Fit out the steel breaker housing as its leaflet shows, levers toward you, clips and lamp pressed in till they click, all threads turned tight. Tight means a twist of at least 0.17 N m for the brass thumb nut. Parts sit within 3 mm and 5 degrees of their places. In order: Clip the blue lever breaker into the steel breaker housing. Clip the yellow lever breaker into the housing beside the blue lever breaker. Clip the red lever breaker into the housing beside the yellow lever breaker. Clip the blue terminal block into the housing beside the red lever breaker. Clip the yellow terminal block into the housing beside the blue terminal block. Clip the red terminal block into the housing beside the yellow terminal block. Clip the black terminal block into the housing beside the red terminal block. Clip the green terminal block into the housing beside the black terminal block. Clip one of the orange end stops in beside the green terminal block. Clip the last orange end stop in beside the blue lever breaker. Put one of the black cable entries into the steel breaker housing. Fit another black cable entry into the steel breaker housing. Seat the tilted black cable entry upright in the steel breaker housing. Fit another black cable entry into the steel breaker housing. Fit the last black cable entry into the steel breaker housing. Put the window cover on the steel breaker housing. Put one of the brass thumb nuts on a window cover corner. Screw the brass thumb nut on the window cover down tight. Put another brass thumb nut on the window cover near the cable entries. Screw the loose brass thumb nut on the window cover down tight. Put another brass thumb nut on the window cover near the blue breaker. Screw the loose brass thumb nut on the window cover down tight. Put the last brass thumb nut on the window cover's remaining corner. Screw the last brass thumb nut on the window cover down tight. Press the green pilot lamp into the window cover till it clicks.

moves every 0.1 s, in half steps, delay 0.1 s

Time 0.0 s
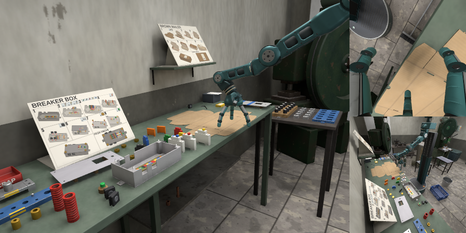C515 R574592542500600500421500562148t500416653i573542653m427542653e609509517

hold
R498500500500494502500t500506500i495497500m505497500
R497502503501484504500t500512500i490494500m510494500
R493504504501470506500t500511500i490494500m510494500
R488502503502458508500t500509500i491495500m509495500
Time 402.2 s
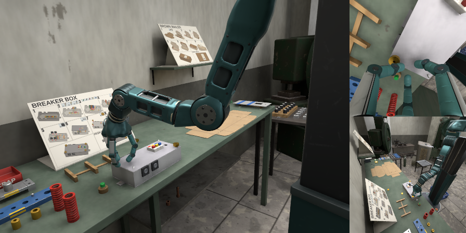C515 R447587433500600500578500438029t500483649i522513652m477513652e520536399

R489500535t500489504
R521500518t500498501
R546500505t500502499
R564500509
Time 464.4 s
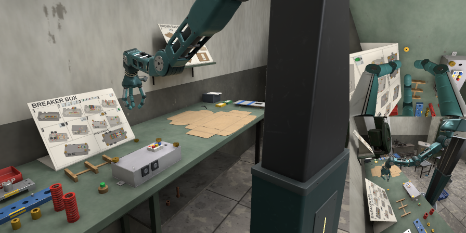C515 R448560526499600501538501407034t500474652i522513652m479512652e496508458

R498500501
hold
hold
hold
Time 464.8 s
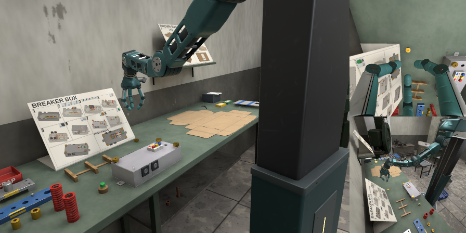C515 R448560526500600500538501407034t500474652i522513652m479512652e496508459

R497506504
R497518504e500514500
R498530501e500532500
R501542497e500544500
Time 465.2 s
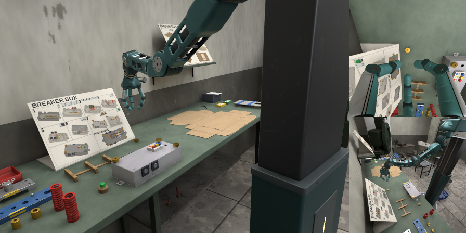C515 R448563527500600500538500407034t500474652i522513652m479512652e496511459

R501550497e500544500
R500552500e500542500
R500548500e500542500
R499540503e500540500
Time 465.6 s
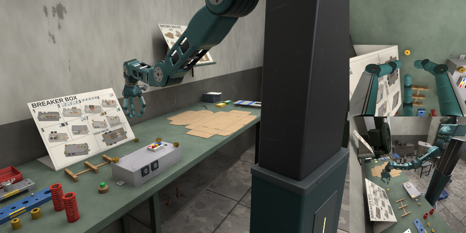C515 R448573526500600500538500407034t500474652i522513652m479512652e496520459

R500538500e500542500
R500540500e500542500
R502542499e500542500
R500540500e500540500
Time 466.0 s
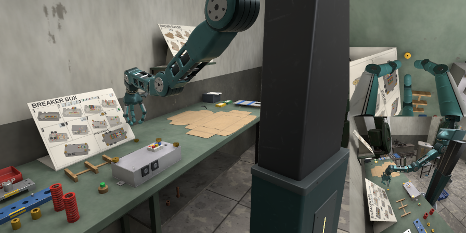C515 R448582526500600500538500407034t500474652i522513652m479512652e496529459

R500536500e500542500
R500526500e498540501
hold
hold
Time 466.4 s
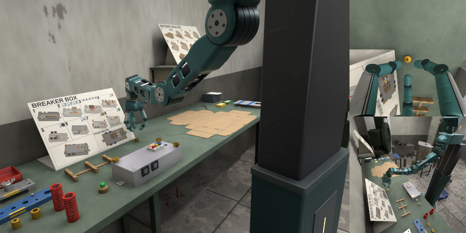C515 R448589526500600500538500407034t500474652i522513652m479512652e496536459

R500498500
hold
hold
hold
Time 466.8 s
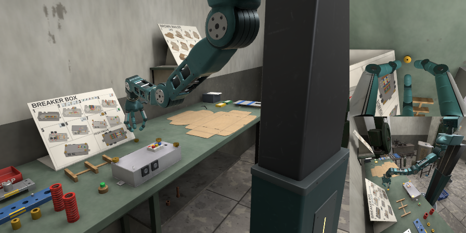C515 R448588526500600500538500407034t500474652i522513652m479512652e496536459

hold
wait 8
R499500503
hold
hold
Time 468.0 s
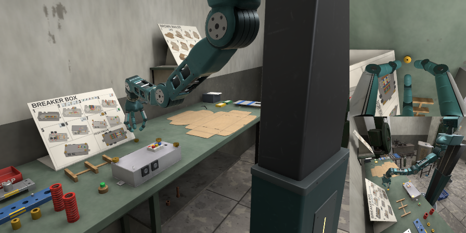C515 R448588527500600500538500407034t500474652i522513652m479512652e496535459

hold
R501522497
R499544498
R499558498
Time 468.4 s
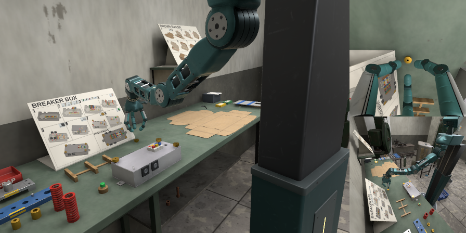C515 R448591526500600500538500407034t500474652i522513652m479512652e496536459

R497554499500500500500
R499546498
R499530498
R500514500500500500500
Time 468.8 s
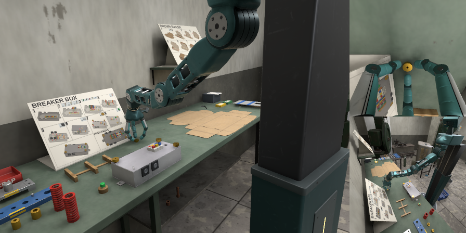C515 R447602526500600500538500407034t500475652i522513652m479512652e495535459

R500504500
hold
Rt500503500i498499500m501499501
Rt500505500i496498500m503498501
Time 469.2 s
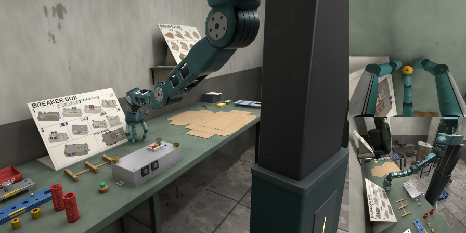C515 R447603526500600500538500407033t500475652i522513652m479512652e495534459

Rt500505500
Rt500505500i496498500m505497500
Rt500505500i496498500m505497500
Rt500505500i496498500m505497500
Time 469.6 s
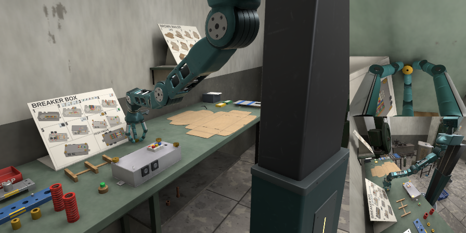C515 R447603526500600500538500407022t500481653i517510652m483510653e495534459

Rt500500499i496498500m501500499
Rt500503499i497498499m505497498
Rt500506497i493496496m509495495
Rt500509496i491495495m512493494
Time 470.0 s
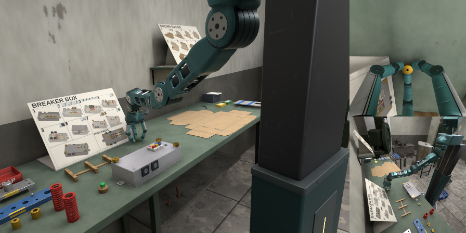C515 R447603526500600500538500407020t500482653i516509653m484509653e495534459

Rt500507497i493496496m509495495
Rm509495496
hold
hold
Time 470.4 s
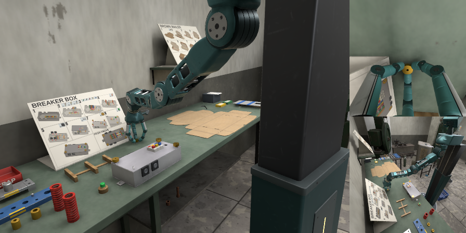C515 R447603526500600500538500407019t500482652i516509652m484509653e495534459

R500490500
R498480501
R500472500
R500470500
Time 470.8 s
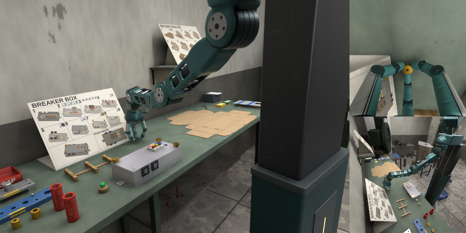C515 R447599526500600500538500407019t500482652i516509652m484509653e495535459

R502472499
R500478500
hold
R500496500
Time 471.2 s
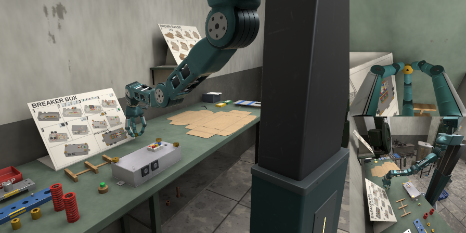C515 R447595526500600500538500407019t500482652i516509652m484509653e496535459

hold
hold
R499480498
R495462494
R484468472500494500500
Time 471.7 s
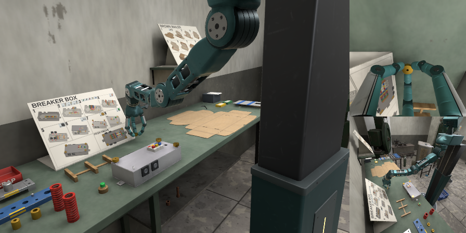C515 R447592526500600500538500407019t500482652i516509652m484509653e495536458

R476488447500488500500
R471498434500486500500
R473500437500488500500
R478502451499490498500
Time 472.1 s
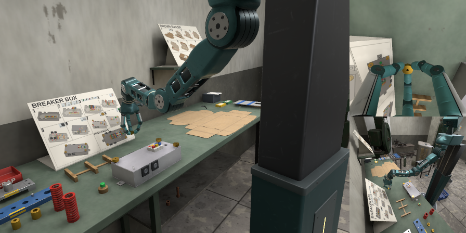C515 R442589515500600500545500411019t500482652i516509652m484509653e495542451

R486504467499492498500i494496497m508494496
R492502484m508494496
Rm508494496
Rm508494496
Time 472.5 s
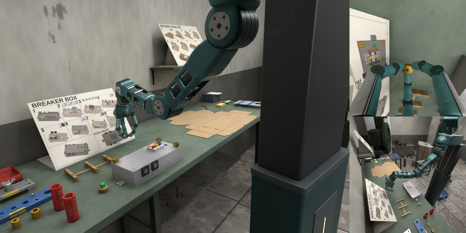C515 R439590509501600500549500413019t500482652i516509652m484509653e494544449

Rm508494496
Rm508494496
R500492500m508494496e502494499
R500478500m508493496e502480499
R500462500m508493496e502466499
R500450500m508493496e501458502
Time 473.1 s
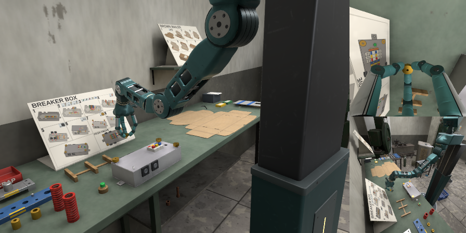C515 R439587509501600500549500413019t500482652i516509652m484509653e494540449

R502448499m508493496e501458502
R500454500m508493496e501458502
R500460500m508493496e502460499
R500462500i494496497m508493496e502460499
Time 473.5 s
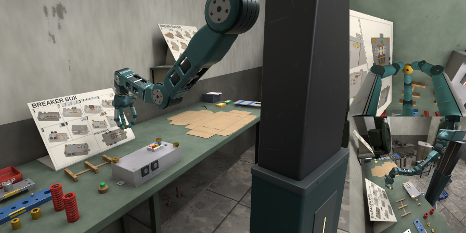C515 R439577509500600500549500413019t500482652i516509652m484509653e494531449

R500458500i494496497m508493496e502460499
R500460500i494496497m508493496e502460499
R500458500i494496497m508493496e500460500
R500462500i494496497m508493496e502460499
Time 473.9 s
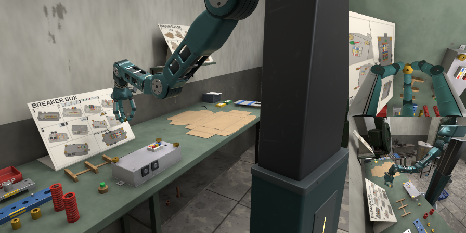C515 R439568509500600500549500413019t500482652i516509652m484509653e494523449

R500466500i494496497m508493496e502460499
R500476500i494496497m508493496e504464498
Rm508493496e504480498
Rm508493496
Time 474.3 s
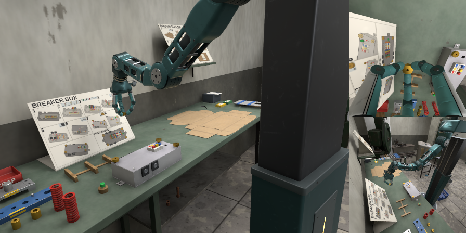C515 R439562509501600500549500413019t500482652i516509652m484509653e494515449

Rm508493496
Rm508493495
Rm508493495
Rm508493495 B499500500
